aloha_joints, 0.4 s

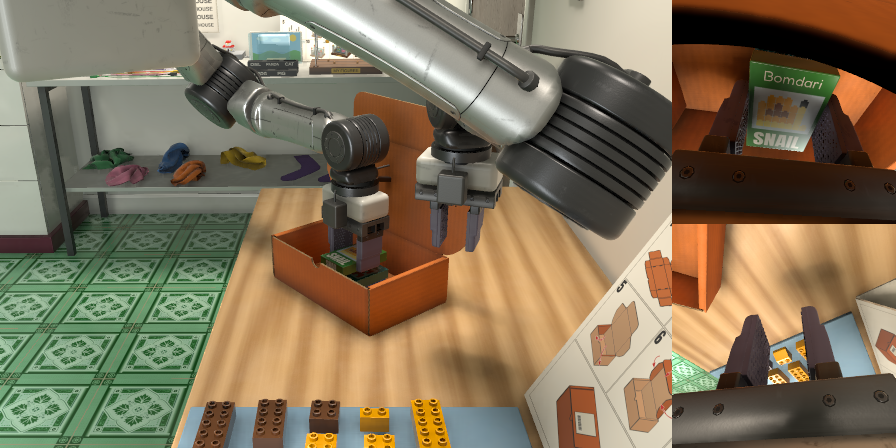R joints 49 47 -79 121 56 -87 32, 379 -185 160, 0 0 -100, 65 -76 0, 30. L joints 37 19 -81 102 40 -90 89, 345 12 62, -1 0 -100, 18 -98 0, 53. Torso joints 448. Base. Camera -119 -817 510, 43 82 -39, 88 -47 -1
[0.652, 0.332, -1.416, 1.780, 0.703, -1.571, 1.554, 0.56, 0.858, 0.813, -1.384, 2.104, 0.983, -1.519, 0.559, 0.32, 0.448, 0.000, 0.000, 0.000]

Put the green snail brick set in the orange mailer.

[0.636, 0.326, -1.427, 1.743, 0.675, -1.536, 1.543, 0.72, 0.858, 0.813, -1.384, 2.105, 0.983, -1.519, 0.559, 0.32, 0.449, 0.000, 0.000, 0.000]
